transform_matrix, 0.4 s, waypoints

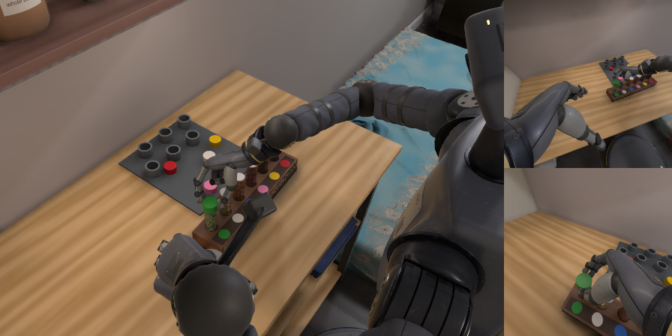R 513 29 138, -4 53 -84, 100 8 0, 30, tips 15 24 125, 24 69 125, 6 68 125, -10 42 56, -22 42 51. L 334 286 363, -12 -50 -86, -99 10 8, 96, tips 15 12 123, 21 -106 124, 4 -106 125, -13 -107 122, -28 -104 102. Base. Camera 144 569 907, 32 -63 -71, -87 -50 5
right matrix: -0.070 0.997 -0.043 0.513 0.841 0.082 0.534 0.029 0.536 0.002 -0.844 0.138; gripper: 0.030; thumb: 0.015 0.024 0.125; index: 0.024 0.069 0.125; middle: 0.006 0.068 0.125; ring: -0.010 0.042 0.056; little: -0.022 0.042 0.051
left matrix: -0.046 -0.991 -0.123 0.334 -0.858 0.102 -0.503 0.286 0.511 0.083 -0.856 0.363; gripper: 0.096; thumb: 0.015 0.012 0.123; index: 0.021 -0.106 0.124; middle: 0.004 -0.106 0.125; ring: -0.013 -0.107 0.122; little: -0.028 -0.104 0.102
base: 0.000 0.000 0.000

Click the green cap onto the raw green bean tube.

right matrix: -0.073 0.997 -0.037 0.513 0.845 0.082 0.529 0.029 0.530 0.007 -0.848 0.133; gripper: 0.015; thumb: 0.016 0.033 0.122; index: 0.023 0.065 0.125; middle: 0.006 0.063 0.124; ring: -0.009 0.041 0.057; little: -0.021 0.042 0.051
left matrix: -0.043 -0.991 -0.125 0.334 -0.857 0.101 -0.505 0.286 0.513 0.085 -0.854 0.363
